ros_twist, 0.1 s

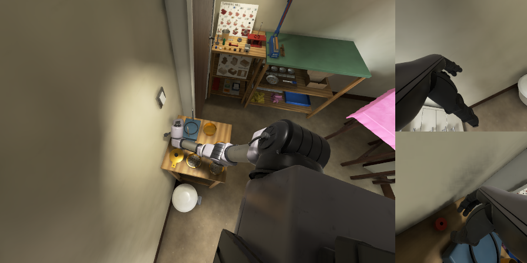R 505 -434 55, -1 -10 -99, 56 -82 8, 44, tips 15 17 124, 23 76 125, 5 76 125, -11 40 66, -27 38 60. L 170 295 165, 0 0 -100, -97 -25 0, 96, tips 15 12 123, 26 -105 124, 5 -106 125, -16 -106 122, -40 -102 103. Base. Head -67 63. Camera 184 -58 944, 17 -41 -89, -92 -39 0

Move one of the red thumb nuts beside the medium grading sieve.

right_twist: {linear: {x: 0.026, y: 0.053, z: -0.049}, angular: {x: 0.02, y: -0.15, z: 0.06}}
right_gripper: {position: 0.044}
right_thumb: {thumb_x: 0.000, thumb_y: 0.000, thumb_z: 0.000}
right_index: {index_x: 0.000, index_y: 0.000, index_z: 0.000}
right_middle: {middle_x: 0.000, middle_y: 0.000, middle_z: 0.000}
right_ring: {ring_x: 0.000, ring_y: 0.000, ring_z: 0.000}
right_little: {little_x: 0.000, little_y: 0.000, little_z: 0.000}
left_twist: {linear: {x: 0.000, y: 0.000, z: 0.000}, angular: {x: 0.00, y: 0.00, z: 0.00}}
left_gripper: {position: 0.096}
left_thumb: {thumb_x: 0.000, thumb_y: 0.000, thumb_z: 0.000}
left_index: {index_x: 0.000, index_y: 0.000, index_z: 0.000}
left_middle: {middle_x: 0.000, middle_y: 0.000, middle_z: 0.000}
left_ring: {ring_x: 0.000, ring_y: 0.000, ring_z: 0.000}
left_little: {little_x: 0.000, little_y: 0.000, little_z: 0.000}
cmd_vel: {linear: {x: 0.000, y: 0.000}, angular: {z: 0.00}}
head: {pan: 0.00, tilt: 0.00}
